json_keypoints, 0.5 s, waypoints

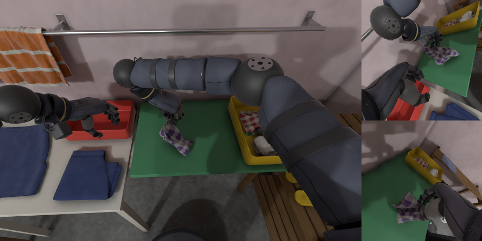R 521 39 970, 0 1 -100, 8 -100 -1, 0, tips 16 44 122, 21 58 125, 4 58 124, -12 53 122, -27 55 109. L 439 229 1012, 7 -5 -100, -79 60 -8, 43, tips 15 -18 124, 21 -76 125, 4 -76 125, -13 -76 122, -28 -79 109. Base. Head 0 50. Camera 127 0 1418, 64 0 -77, 0 -100 0
{"right": {"points": [521.5, 37.0, 1089.5, 520.7, 48.5, 969.7, 522.2, 28.6, 969.4], "thumb": [16.3, 43.8, 121.7], "index": [21.0, 57.9, 124.7], "middle": [3.9, 57.5, 124.2], "ring": [-12.4, 53.5, 121.7], "little": [-27.3, 55.3, 109.4]}, "left": {"points": [430.5, 234.6, 1131.9, 413.4, 247.7, 1009.7, 463.7, 209.4, 1015.0], "thumb": [14.6, -17.6, 124.2], "index": [21.1, -75.8, 125.3], "middle": [3.9, -76.3, 125.2], "ring": [-12.8, -76.1, 122.0], "little": [-27.6, -78.7, 109.5]}, "base": [0.0, 0.0, 0.000], "head": [0.000, 0.874]}

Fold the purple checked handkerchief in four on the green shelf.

{"right": {"points": [509.3, 40.9, 1055.4, 507.4, 66.6, 937.8, 509.1, 46.5, 935.1], "thumb": [17.1, 51.8, 118.5], "index": [20.5, 49.8, 121.6], "middle": [4.0, 55.2, 123.2], "ring": [-12.4, 53.8, 121.7], "little": [-27.4, 55.7, 109.4]}, "left": {"points": [430.3, 234.3, 1132.2, 413.2, 247.4, 1009.9, 463.6, 209.1, 1015.3], "thumb": [14.7, -18.1, 124.2], "index": [21.1, -75.7, 125.2], "middle": [4.0, -75.9, 125.1], "ring": [-12.8, -76.0, 122.0], "little": [-27.6, -78.6, 109.5]}, "head": [0.002, 0.874]}
